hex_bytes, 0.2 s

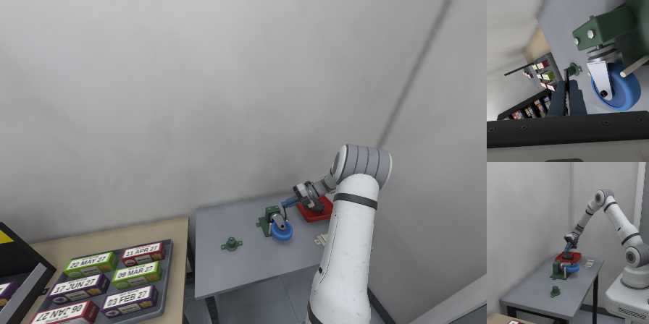R 196 574 553, -84 54 -4, 54 82 -18, 5. Camera 744, 0 52 86, 100 0 0

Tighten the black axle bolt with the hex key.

8398338A18587AB61DFFE
